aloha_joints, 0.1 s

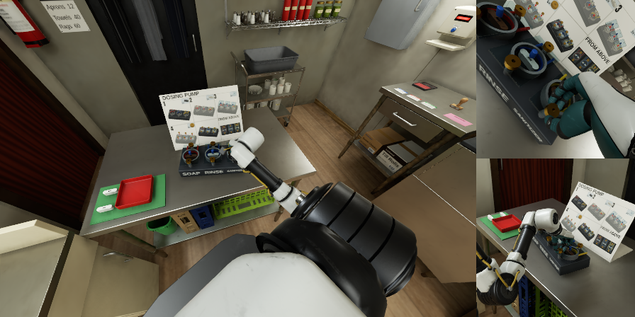R joints 0 29 117 14 -81 26, 433 -362 105, 0 -1 -100, 97 -26 0, 17, tips 16 30 124, 24 64 125, 5 61 124, -9 41 57, -21 41 52. Torso joints 444. Base. Head -40 50. Camera 49 -54 683, 49 -41 -77, -64 -77 0
[-0.001, 0.499, 2.048, 0.244, -1.413, 0.457, 0.18, 0.016, 0.030, 0.124, 0.024, 0.064, 0.125, 0.005, 0.061, 0.124, -0.009, 0.041, 0.057, -0.021, 0.041, 0.052, 0.444, 0.000, 0.000, 0.000, -0.698, 0.872]

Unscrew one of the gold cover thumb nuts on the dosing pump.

[-0.054, 0.750, 2.030, 0.701, -1.209, 0.135, 0.03, 0.018, 0.056, 0.114, 0.022, 0.051, 0.121, 0.005, 0.051, 0.120, -0.010, 0.042, 0.057, -0.021, 0.042, 0.051, 0.444, 0.000, 0.000, 0.000, -0.697, 0.872]
